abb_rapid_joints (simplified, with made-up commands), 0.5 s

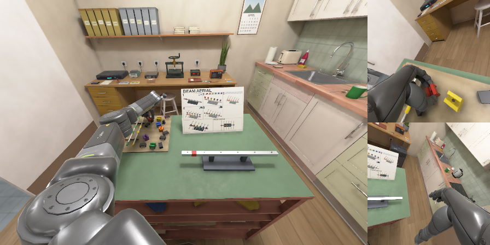R joints 130 28 -71 81 -92 109 -128, 445 -130 519, 0 0 -100, 100 0 0, 96, tips 15 -12 123, 21 106 124, 4 106 125, -13 107 122, -28 104 102. L joints 70 57 -67 40 42 -75 80, 495 709 37, 0 1 -100, 2 -100 -1, 25, tips 15 -25 124, 23 -66 125, 6 -66 125, -10 -40 64, -21 -39 58. Torso joints 310. Base. Head 38 36. Camera 75 56 555, 62 50 -61, 62 -79 -2
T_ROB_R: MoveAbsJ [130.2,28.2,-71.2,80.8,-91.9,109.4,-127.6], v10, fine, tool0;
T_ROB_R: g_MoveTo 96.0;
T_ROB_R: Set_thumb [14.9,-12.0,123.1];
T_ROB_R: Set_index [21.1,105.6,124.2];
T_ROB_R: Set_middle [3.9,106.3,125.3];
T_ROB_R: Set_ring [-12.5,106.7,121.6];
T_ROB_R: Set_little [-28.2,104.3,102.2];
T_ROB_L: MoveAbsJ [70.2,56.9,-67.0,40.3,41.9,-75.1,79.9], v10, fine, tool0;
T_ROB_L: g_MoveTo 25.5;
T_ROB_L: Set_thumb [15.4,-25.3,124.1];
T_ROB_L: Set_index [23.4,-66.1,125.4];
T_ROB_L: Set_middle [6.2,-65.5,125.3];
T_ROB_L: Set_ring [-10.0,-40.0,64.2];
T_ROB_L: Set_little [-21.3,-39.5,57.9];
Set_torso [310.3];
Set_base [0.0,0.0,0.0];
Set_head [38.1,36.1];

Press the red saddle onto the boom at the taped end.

T_ROB_L: MoveAbsJ [70.1,57.4,-66.9,41.5,41.9,-75.6,80.4], v10, fine, tool0;
T_ROB_L: g_MoveTo 9.9;
T_ROB_L: Set_thumb [16.5,-41.2,120.0];
T_ROB_L: Set_index [22.4,-58.1,123.3];
T_ROB_L: Set_middle [5.8,-56.9,122.1];
T_ROB_L: Set_ring [-9.9,-39.9,59.9];
T_ROB_L: Set_little [-20.5,-40.0,54.4];
Set_base [-0.2,0.1,0.0];
